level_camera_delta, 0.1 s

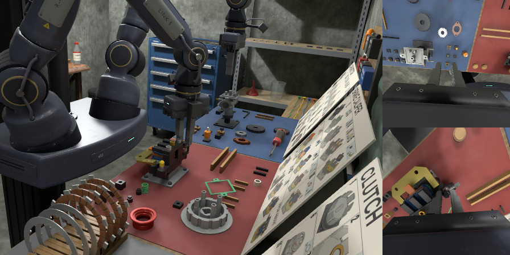R 6 330 802, 0 100 0, 82 0 57, 18. L 143 187 1082, 0 100 0, -40 0 -92, 21. Base. Camera 411, 3 34 94, 100 -8 0

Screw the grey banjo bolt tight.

R500500500500444500500 L500500500 B500500500
